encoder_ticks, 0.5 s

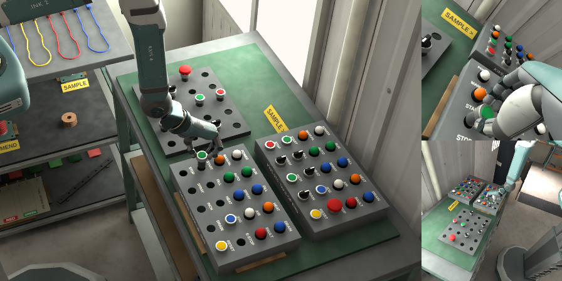R joints 26 66 112 -34 0, 504 -203 115, -1 0 -100, 90 -44 -1, 23, tips 15 28 124, 21 66 125, 4 66 125. Torso joints 939. Camera -113 -1072 1276, 41 56 -72, 82 -58 2
2347,2797,3322,1657,2048,23,15,28,124,21,66,125,4,66,125,939

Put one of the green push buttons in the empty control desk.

2351,2801,3319,1655,2045,8,16,34,123,21,63,124,4,63,125,939
